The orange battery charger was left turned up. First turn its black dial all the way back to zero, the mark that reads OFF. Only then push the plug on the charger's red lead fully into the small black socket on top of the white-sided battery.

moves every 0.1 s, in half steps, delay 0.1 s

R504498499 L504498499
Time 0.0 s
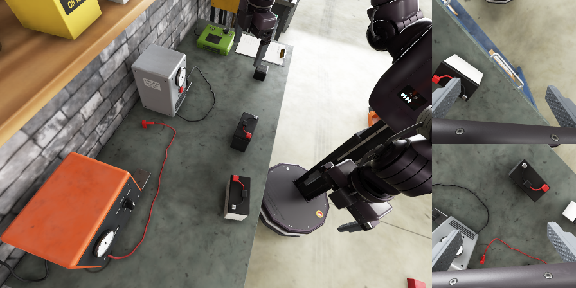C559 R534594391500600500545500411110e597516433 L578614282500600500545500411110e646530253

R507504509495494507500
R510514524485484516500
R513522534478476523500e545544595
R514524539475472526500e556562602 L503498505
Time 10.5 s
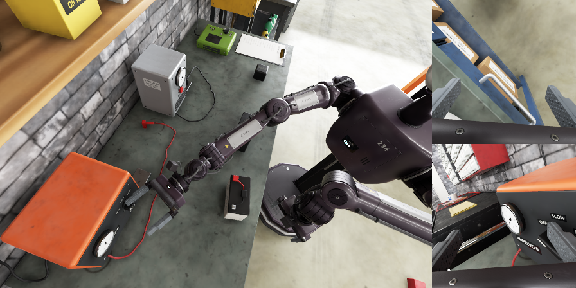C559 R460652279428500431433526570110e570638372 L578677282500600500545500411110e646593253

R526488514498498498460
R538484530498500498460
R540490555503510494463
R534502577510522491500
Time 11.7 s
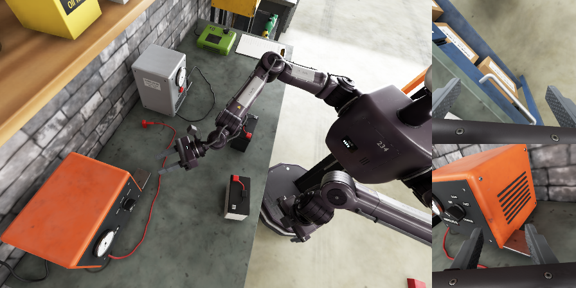C559 R466660327409525467472521594053e567622416 L578677282500600500545500411110e646593253

R472534611508530487500e504510515
R470536609510530487500e501510504
R470538607512530488500
R469538604514530488500
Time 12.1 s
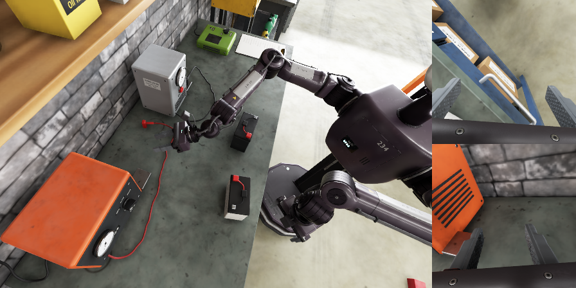C559 R459669352407535489495516599053e568624422 L578677282500600500545500411110e646593253

R463538599514532486500
R460540593514532486500
R466534571512528490500
R474524548510522491500
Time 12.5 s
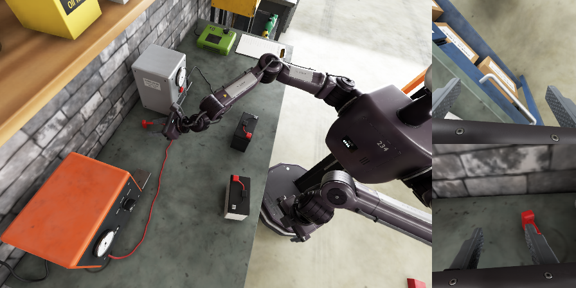C559 R451678375412544515519505598053e567627417 L578677282500600500545500411110e646593253

R488510522
hold
hold
R504496501
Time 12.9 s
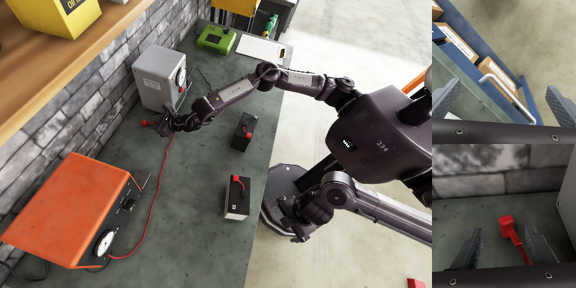C559 R447682381415547525529500596053e565630410 L578677282500600500545500411110e646593253

hold
hold
R505496497
R507494497
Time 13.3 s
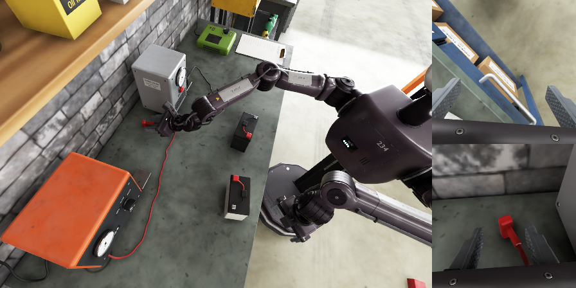C559 R447682381415547525529500596053e566630411 L578677282500600500545500411110e646593253

hold
R504496501500502500500
hold
R504498499
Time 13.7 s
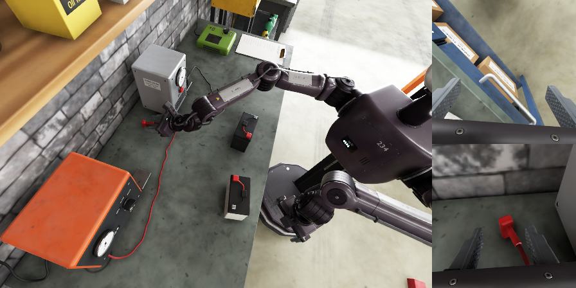C559 R447681381416547526529500596053e565629410 L578677282500600500545500411110e646593253

R495504503
R480512511500504500500
R471518514
R474516510
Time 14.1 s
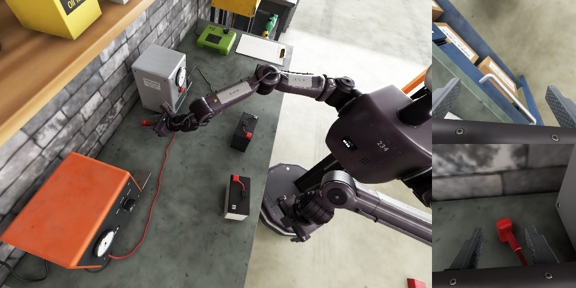C559 R444683383416547528531500595053e565631407 L578677282500600500545500411110e646593253

R482510509
R491504507
R497498504
R502498500
